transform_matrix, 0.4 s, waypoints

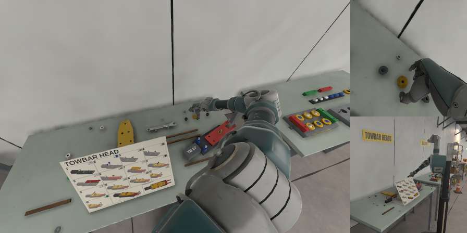R 434 -608 29, -2 0 -100, 88 -47 -2, 46, tips 15 6 122, 15 91 126, 6 43 74, -10 41 66, -22 39 59. Base. Head -45 50. Camera 107 -63 751, 45 -45 -77, -71 -70 0
matrix: 0.471 0.882 -0.018 0.434 0.882 -0.471 -0.002 -0.608 -0.010 -0.015 -1.000 0.029; gripper: 0.046; thumb: 0.015 0.006 0.122; index: 0.015 0.091 0.126; middle: 0.006 0.043 0.074; ring: -0.010 0.041 0.066; little: -0.022 0.039 0.059
base: 0.000 0.000 0.000
head: -0.790 0.873

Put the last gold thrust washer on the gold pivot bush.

matrix: 0.472 0.881 -0.017 0.434 0.882 -0.472 -0.004 -0.609 -0.012 -0.013 -1.000 0.021; gripper: 0.031; thumb: 0.016 0.016 0.108; index: 0.015 0.082 0.117; little: -0.021 0.039 0.059
